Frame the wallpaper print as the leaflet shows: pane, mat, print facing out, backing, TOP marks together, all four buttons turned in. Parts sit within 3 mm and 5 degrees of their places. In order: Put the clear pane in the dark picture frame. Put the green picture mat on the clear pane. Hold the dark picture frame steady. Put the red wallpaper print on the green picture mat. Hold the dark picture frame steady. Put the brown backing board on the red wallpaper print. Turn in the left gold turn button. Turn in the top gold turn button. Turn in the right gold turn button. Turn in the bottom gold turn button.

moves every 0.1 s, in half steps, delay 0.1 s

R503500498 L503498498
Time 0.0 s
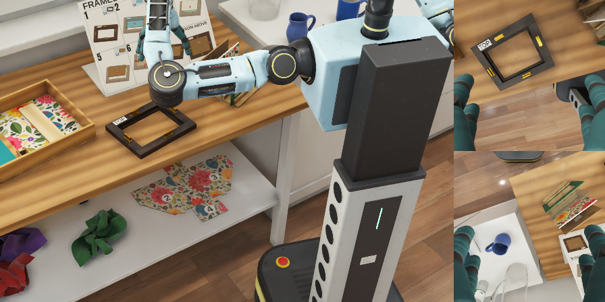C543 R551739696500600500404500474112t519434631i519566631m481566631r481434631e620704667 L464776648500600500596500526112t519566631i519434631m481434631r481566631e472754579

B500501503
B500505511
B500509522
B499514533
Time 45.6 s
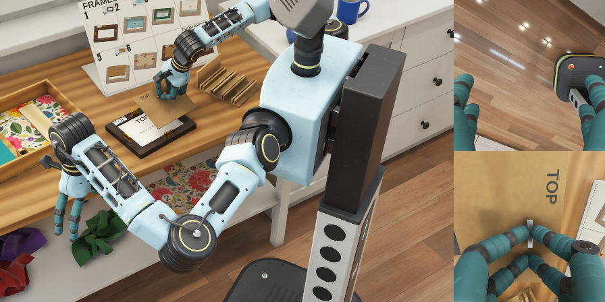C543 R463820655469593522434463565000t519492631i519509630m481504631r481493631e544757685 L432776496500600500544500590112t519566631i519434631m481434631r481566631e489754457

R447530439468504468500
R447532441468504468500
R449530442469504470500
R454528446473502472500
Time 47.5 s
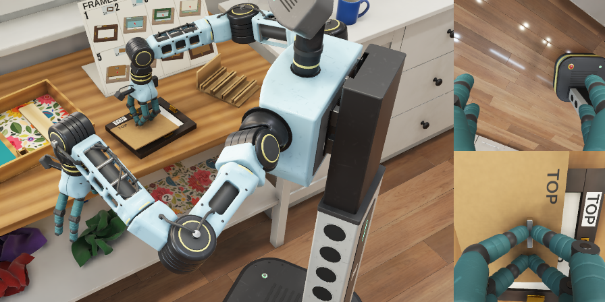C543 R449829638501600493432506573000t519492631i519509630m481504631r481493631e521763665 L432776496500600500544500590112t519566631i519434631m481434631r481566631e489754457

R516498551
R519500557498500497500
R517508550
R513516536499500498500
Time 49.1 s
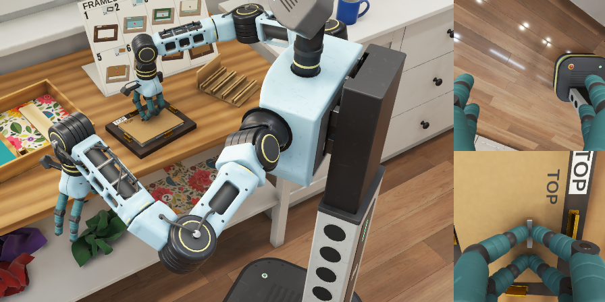C543 R451835649503600493432507573000t519492631i519509630m481504631r481493631e524765668 L432776496500600500544500590112t519566631i519434631m481434631r481566631e489754457

R503504498508500502500
hold
hold
hold
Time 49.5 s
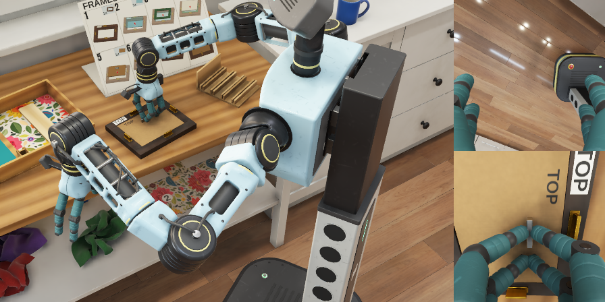C543 R452835649502600499432502573000t519492631i519509630m481504631r481493631e524764668 L432776496500600500544500590112t519566631i519434631m481434631r481566631e489754457

hold
R503500501t500506498i500490496m500490495r500509496
R503496501t500499500i500501500m500501500r500501500
R503480501t500498500i500502500m500502500r500498500
R501464497t500496500i500504500m500504500r500496500
R489454479501500502500t500492500i500508500m500511500r500492500
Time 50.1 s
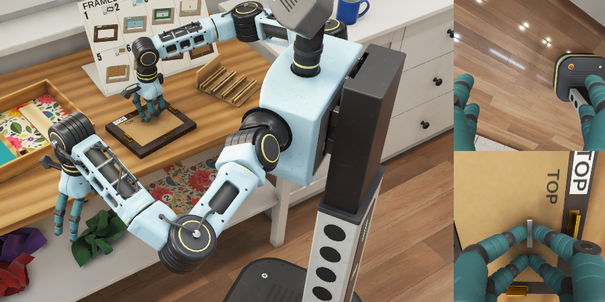C543 R452834649502600499432502573005t519490631i519511631m481506632r481491631e524764668 L432776496500600500544500590112t519566631i519434631m481434631r481566631e489754457

R477456456504500502500i500507500
R464468431506500506500t500495500i500504500m500509500r500494500
R453482414507500507500
R449492404508500509500
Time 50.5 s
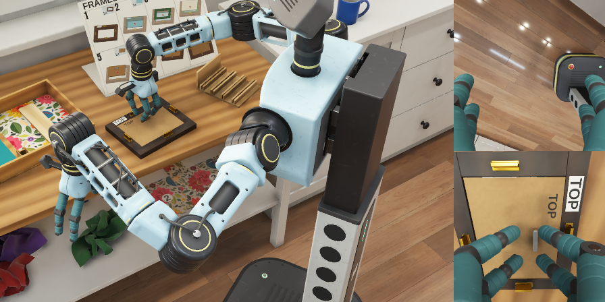C543 R447828642500600501432499573018t519483631i519517631m481516632r481484631e521762666 L432776496500600500544500590112t519566631i519434631m481434631r481566631e489754457

R447496401509500511500
R451496406509500511500e454494415
R458498418508500509500e457492416
R469496444
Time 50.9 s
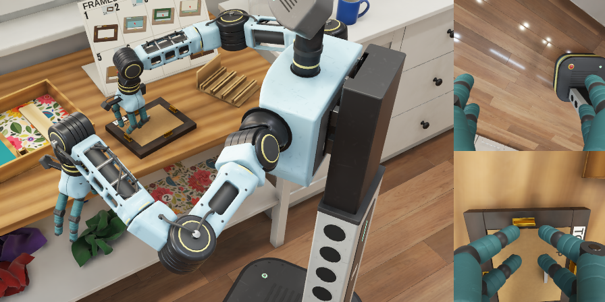C543 R439827627495600506432493573018t519483631i519517631m481517631r481483631e513762653 L432776496500600500544500590112t519566631i519434631m481434631r481566631e489754457

hold
R495498489
hold
hold
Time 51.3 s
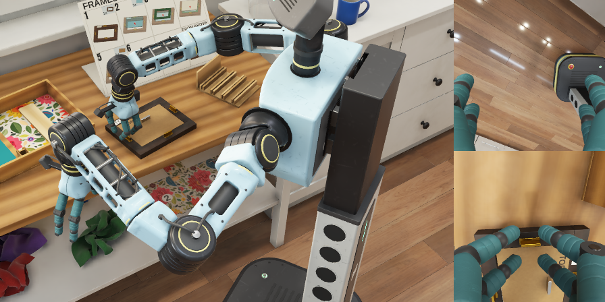C543 R435827621494600508432490573018t519483631i519517631m481517631r481483631e510761646 L432776496500600500544500590112t519566631i519434631m481434631r481566631e489754457

hold
Rt500503501i500500501m500499500r500500501
Rt500514501i500496502m500498504r500504502
Rt500533497i500500508m500495507r500500507
Rt500547488i500494507m500494507r500506507
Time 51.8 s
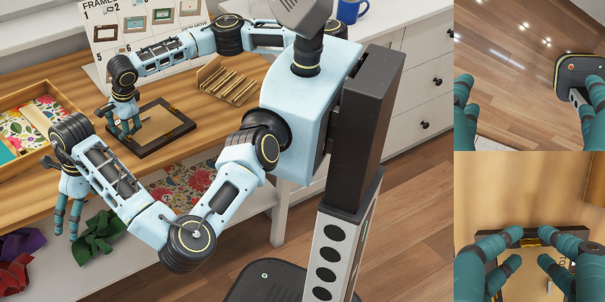C543 R435827621493599508432490573010t519490632i519516632m481517633r481484632e510761646 L432776496500600500544500590112t519566631i519434631m481434631r481566631e489754457

Rt500540485i500495506r500505506
Rt500526486i500492502m500496502
Rt500520486i500488500m500495500r500504501
Rt499511492i500491500m500496499r500503499
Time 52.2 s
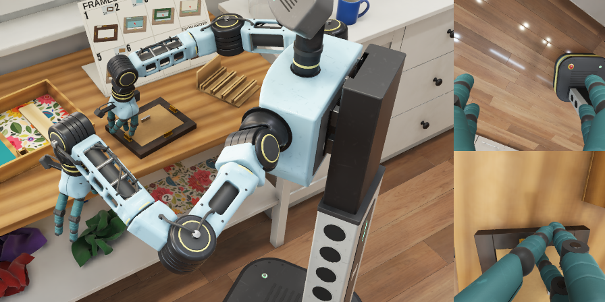C543 R435827621493599507432490573000t519519630i519529641m481511639r481488639e510761646 L432776496500600500544500590112t519566631i519434631m481434631r481566631e489754457

Rt497505495i500478494m500494494r500503495
Rt489492500i500482484m500500484r500500484
Rt487486501i500484470m500504472r500497471
Rt487487500i500490467m500506474r500496473
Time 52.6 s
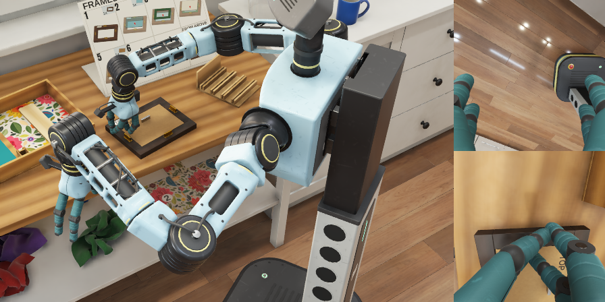C543 R435827621493599507432490573000t513514630i519523637m481506632r481492632e510761646 L432776496500600500544500590112t519566631i519434631m481434631r481566631e489754457

Ri500494475
Rt495493500i500500489
Rt497495501i500502497m500504497r500496497
Ri500500497m500502497r500499497
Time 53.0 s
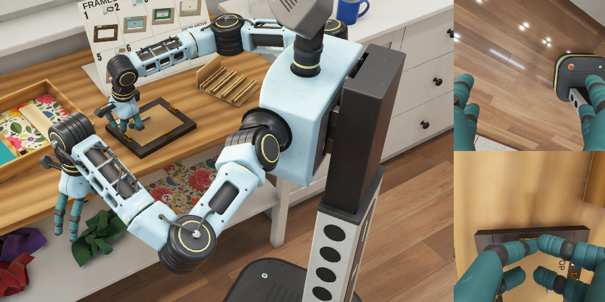C543 R435827621493599507432490573000t502502630i519514609m481512609r481488609e510761646 L432776496500600500544500590112t519566631i519434631m481434631r481566631e489754457

R504508502i500499497m500501497r500500497
R504524502t499500500m500500497
R507538503t499502500
R508542502t499501500r500500499
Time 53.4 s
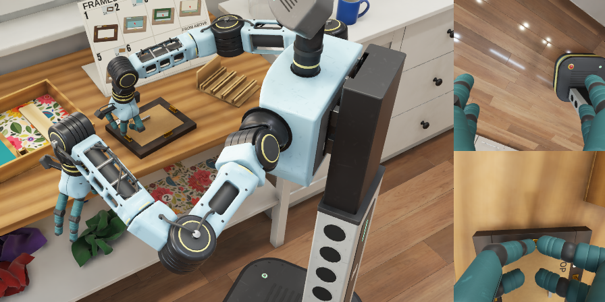C543 R436829621493600507432490573000t502499632i519514606m481513606r481488606e510761646 L432776496500600500544500590112t519566631i519434631m481434631r481566631e489754457

R515534505i500499499
R523520507
R529508512
R529502520
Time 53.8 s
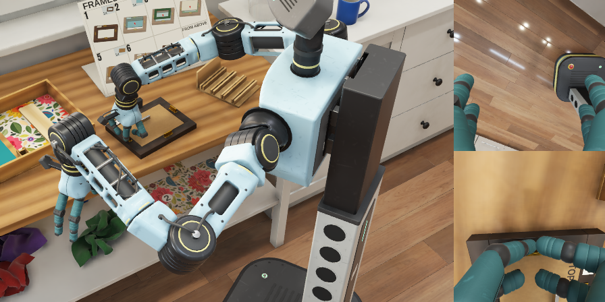C543 R438834622493599508432490573000t502500632i519513606m481513606r481488606e511764647 L432776496500600500544500590112t519566631i519434631m481434631r481566631e489754457

R524500527t500501500
R516500530500502500500
R509500525
hold
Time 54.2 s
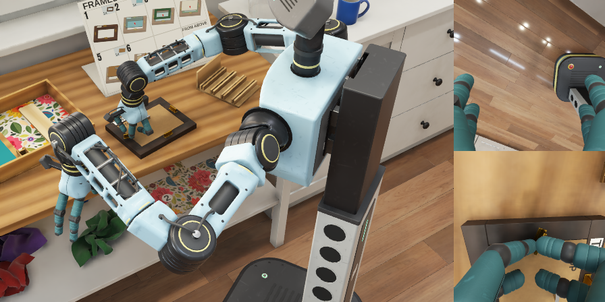C543 R441835626493599508432490573000t502501632i519513606m481513606r481488605e513764652 L432776496500600500544500590112t519566631i519434631m481434631r481566631e489754457

R505488508500500500500t499500500
R507468503
R504460521501500502500
R496468554502500503500
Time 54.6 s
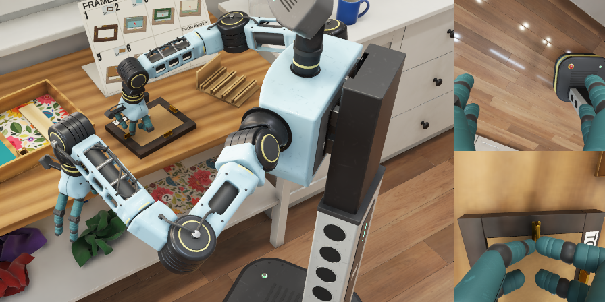C543 R441832627493599508432489573000t501500632i519513606m481513606r481488605e514764654 L432776496500600500544500590112t519566631i519434631m481434631r481566631e489754457

R489482587505500504500
R484492609506500506500e514488526
R482496618506500506500
R482498618506500506500
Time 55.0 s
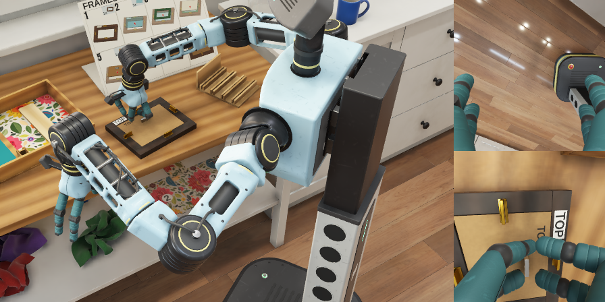C543 R439830641491599510433486573000t501501632i519513606m481513606r481488605e516762658 L432776496500600500544500590112t519566631i519434631m481434631r481566631e489754457

R484508599
R490524567505500504500
R497532533
R502528503
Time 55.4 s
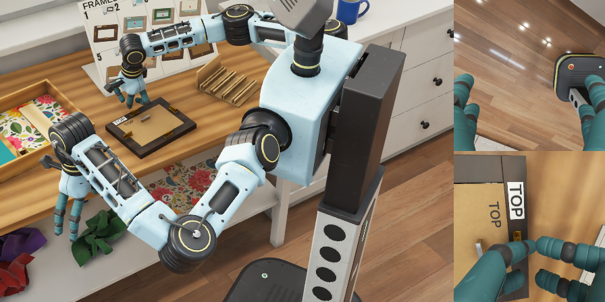C543 R436831655489599512433484572000t501501632i519513606m481513606r481488605e517762660 L432776496500600500544500590112t519566631i519434631m481434631r481566631e489754457

R507518484
R512508474
R518504472
R525502475t500499500
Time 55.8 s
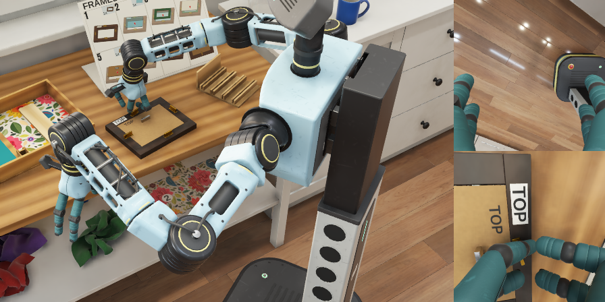C543 R437835653488598513433482572000t501501632i519513606m481513606r481488605e517764660 L432776496500600500544500590112t519566631i519434631m481434631r481566631e489754457

R529500482
R531498490
R527498495
R521498499
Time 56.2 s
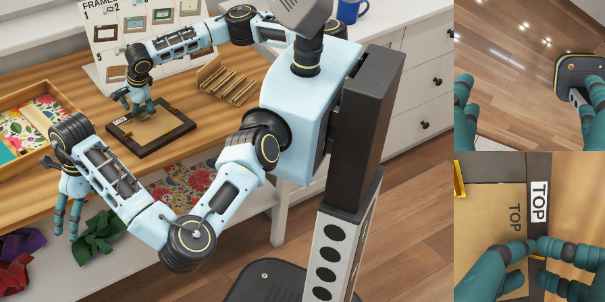C543 R441835650488598513433482572000t501501632i519513606m481513606r481488605e519764663 L432776496500600500544500590112t519566631i519434631m481434631r481566631e489754457

Rt500499501
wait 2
R503500501
hold
Rt499498500
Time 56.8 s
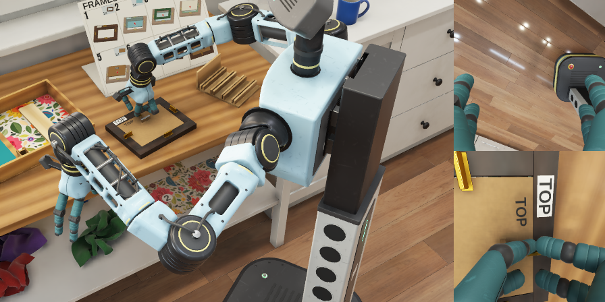C543 R442835650488598513433482572000t501501633i519513606m481513606r481488605e521764665 L432776496500600500544500590112t519566631i519434631m481434631r481566631e489754457

R503496501
R503480501
R508464502497498499500e498478508
R535464514495498496500
R567476529494500494500t500500499
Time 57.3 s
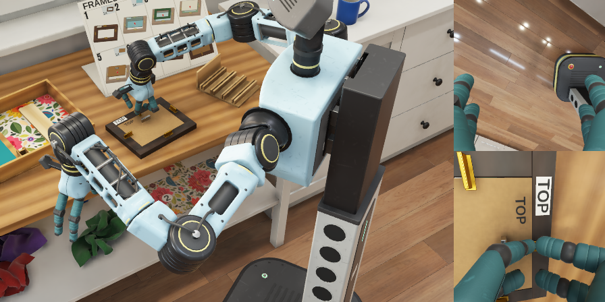C543 R443832650488599512433483572000t501499633i519513606m481513606r481488605e521762666 L432776496500600500544500590112t519566631i519434631m481434631r481566631e489754457

R595488542493500493500t500501499
R608494548490500492500
R613498549490500492500t500501500
R609502545490500492500
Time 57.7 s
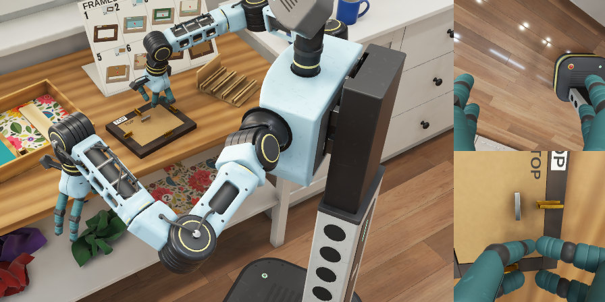C543 R457829656491599509432488572000t501500632i519513606m481513606r481488605e531760676 L432776496500600500544500590112t519566631i519434631m481434631r481566631e489754457

R586514536493500493500
R558526525
R526532515
R501528506
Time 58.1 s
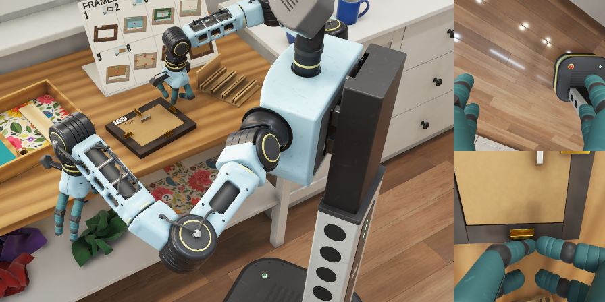C543 R469832662494600505432492573000t501500632i519513606m481513606r481488605e543760684 L432776496500600500544500590112t519566631i519434631m481434631r481566631e489754457

R485518498
R478508490e472500485
R477502482
R481500477
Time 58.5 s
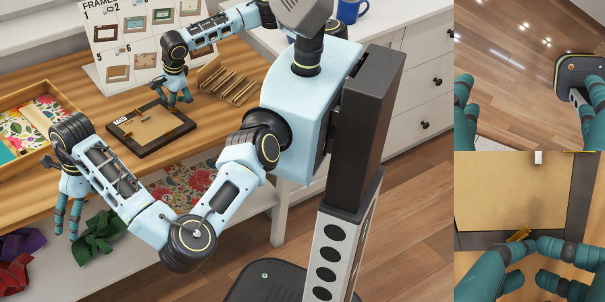C543 R467835661495600505432493573000t501501632i519513606m481513606r481488605e540762682 L432776496500600500544500590112t519566631i519434631m481434631r481566631e489754457

R487500472500500500500
R494500475
R500500481
R501496490
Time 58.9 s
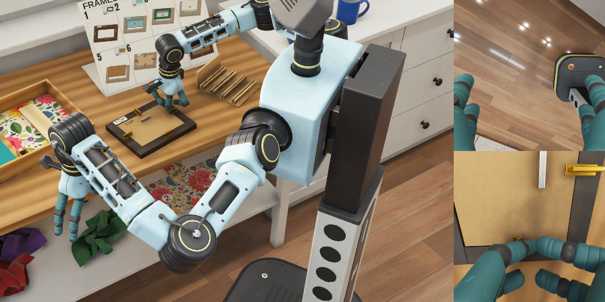C543 R465835657495600505432493573000t501501632i519513606m481513606r481488605e537762680 L432776496500600500544500590112t519566631i519434631m481434631r481566631e489754457

R501478494t500498501
R500462488
R505462459497500499500
R515476422t499500500
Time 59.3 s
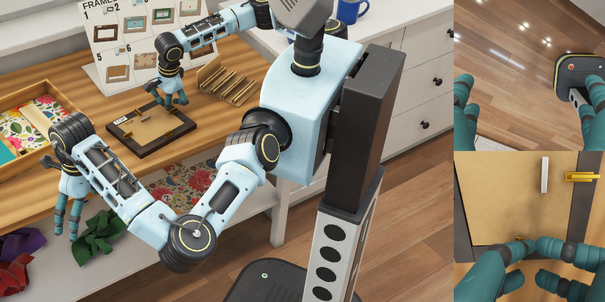C543 R465831655495600505432493573000t501500633i519513606m481513606r481488605e537761680 L432776496500600500544500590112t519566631i519434631m481434631r481566631e489754457

R521488395496500498500t500501500
R526496383498500497500e466502476
R525504385497500495500e464504473
R523512398
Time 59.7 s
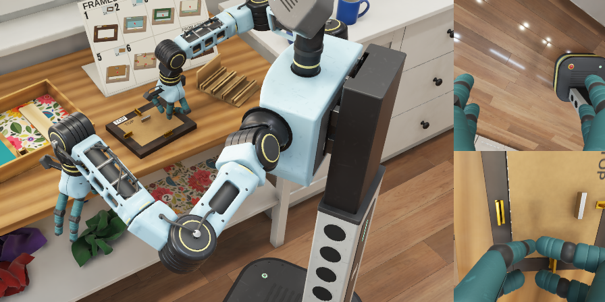C543 R467829639496600504432495573000t501500633i519513606m481513606r481488605e534761678 L432776496500600500544500590112t519566631i519434631m481434631r481566631e489754457

R519524432
R512534466497500499500
R503528501
R496516519
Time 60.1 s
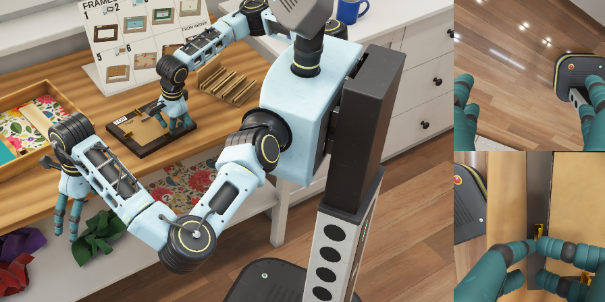C543 R470834629498600503432497573000t501501633i519513606m481513606r481488605e530763674 L432776496500600500544500590112t519566631i519434631m481434631r481566631e489754457

R486506527
R479502527t500499500
R475502520
R474502514
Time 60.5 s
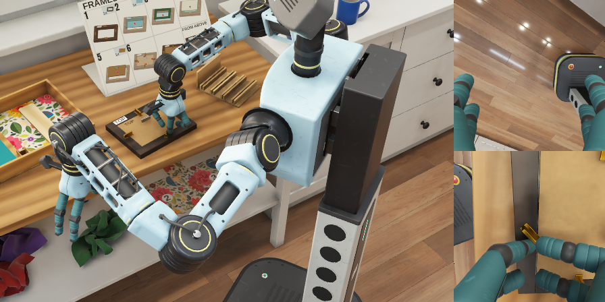C543 R467835633498600502432497573000t501499633i519513606m481513606r481488605e530764674 L432776496500600500544500590112t519566631i519434631m481434631r481566631e489754457

R481502507t500502499
R489498505
R498478504
R501454502501500502500t500502499
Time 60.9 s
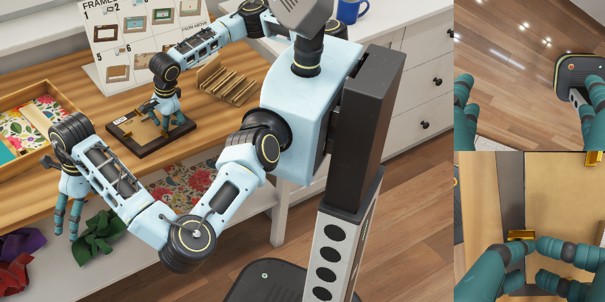C543 R464835634498600502432497573000t501500632i519513606m481513606r481488605e529764673 L432776496500600500544500590112t519566631i519434631m481434631r481566631e489754457

R494428487505500504500
R482412471506500506500e474458485
R472402456507500507500t500499500e462450474
R465400449510500508500
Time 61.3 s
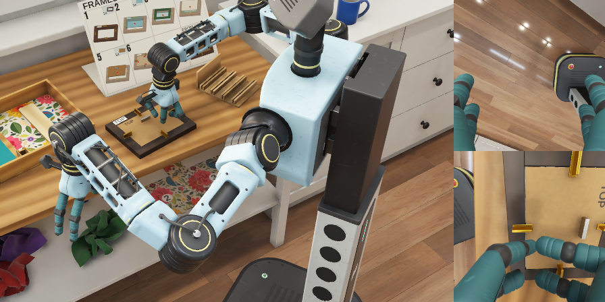C543 R462822630495600505432493573000t501501632i519513606m481513606r481488605e526758672 L432776496500600500544500590112t519566631i519434631m481434631r481566631e489754457

R464398447510500508500
R464400447510500508500
R466406450508500509500
R470416455508500509500
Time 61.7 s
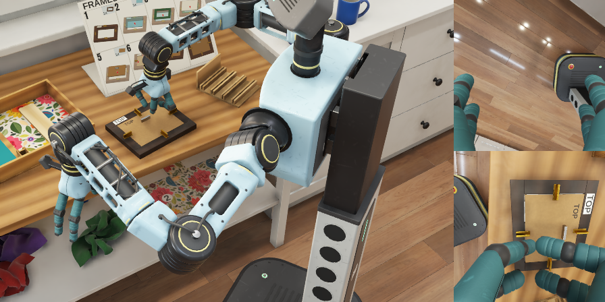C543 R456807623491599509432487572000t502500632i519513606m481513606r481488605e521752667 L432776496500600500544500590112t519566631i519434631m481434631r481566631e489754457

R481442469
hold
hold
hold
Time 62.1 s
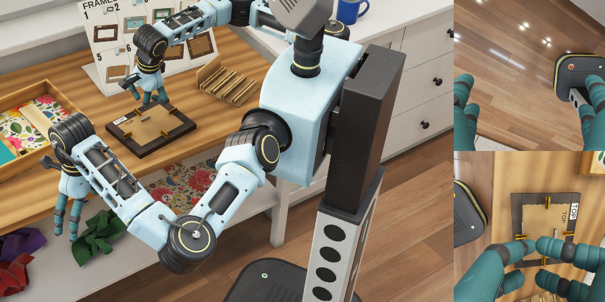C543 R453799618488599512433483572000t502500632i519513606m481513606r481488605e517747662 L432776496500600500544500590112t519566631i519434631m481434631r481566631e489754457

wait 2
Rt501497502i500501503m500501503r500498503
Rt504481506i500512515m500512515r500488515
Rt510458506i500531525m500531525r500468525
Rt514445500i500544523m500544523r500456523
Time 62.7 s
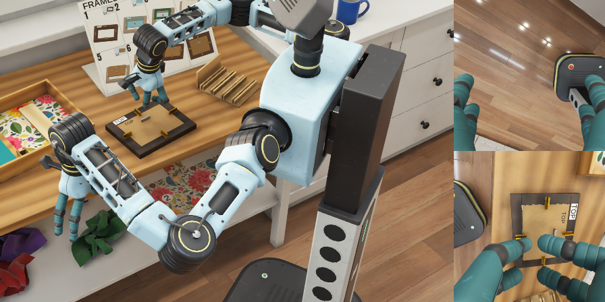C543 R453798618488599512433483572012t504490636i519518613m481518614r481482613e517747662 L432776496500600500544500590112t519566631i519434631m481434631r481566631e489754457

Rt511455495i500539513m500539513r500461513
Rt507470493r500475504
Rt504486495i500515499m500515499r500485499
hold
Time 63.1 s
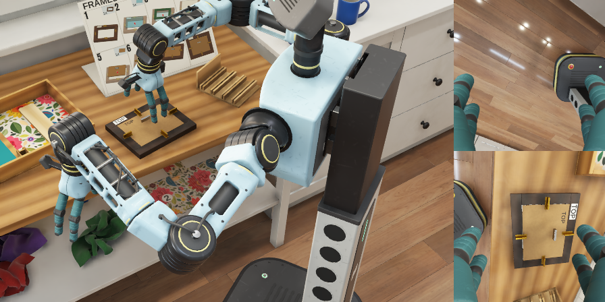C543 R453799618488599512433483572106t516438633i519560632m481560632r481440632e517747662 L432776496500600500544500590112t519566631i519434631m481434631r481566631e489754457

hold
hold
hold
hold
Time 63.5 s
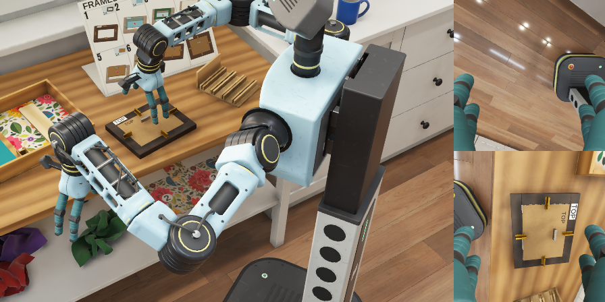C543 R453799618488599512433483572112t518434631i519566631m481566631r481435631e517747662 L432776496500600500544500590112t519566631i519434631m481434631r481566631e489754457

hold
hold
hold
hold
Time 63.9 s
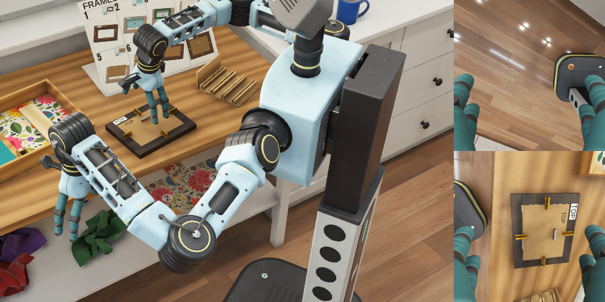C543 R453799618488599512433483572112t518434631i519566631m481566631r481435631e517747662 L432776496500600500544500590112t519566631i519434631m481434631r481566631e489754457

done
